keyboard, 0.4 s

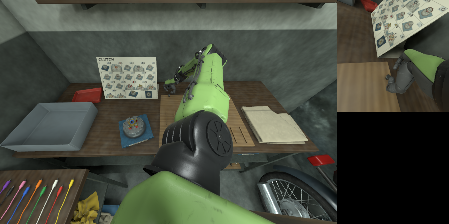R 8 597 656, -1 100 -9, -80 5 59, 15, tips 18 26 106, 17 68 108, 7 44 74, -10 40 66. Base. Head -66 52. Camera 650, 0 79 61, 100 0 0

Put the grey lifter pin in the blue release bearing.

> d1 f26 i3 e14 l1
